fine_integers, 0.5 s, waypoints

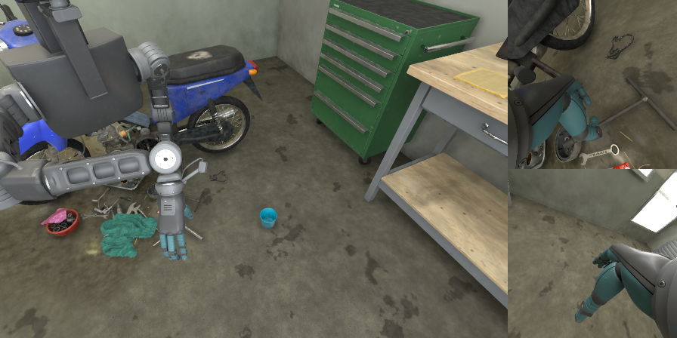R 633 -68 761, 1 9 -100, 67 -74 -7, 96, tips 15 -12 123, 21 106 124, 4 106 125, -13 107 122. L -58 240 126, -6 -20 -98, 55 -82 14, 15, tips 17 -26 106, 17 -68 107, 6 -43 74, -10 -40 66. Base. Camera 1005 -194 1370, -48 50 -72, 72 69 0
63319,-6772,76078,-28494,-11035,-592,9600,1494,-1202,12307,2112,10564,12424,394,10633,12532,-1255,10668,12163,-5818,23964,12610,28318,8506,-1692,1505,1709,-2557,10631,1714,-6803,10746,603,-4322,7430,-1009,-4046,6620,0,0,0

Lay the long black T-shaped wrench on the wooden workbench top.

63324,-6776,68357,-28493,-11037,-588,9600,1492,-1200,12307,2113,10562,12425,393,10631,12533,-1256,10666,12164,-5856,24055,4339,28319,8505,-1693,1552,1714,-2565,10632,1699,-6810,10748,599,-4328,7497,-1009,-4045,6679,-4,-12,0
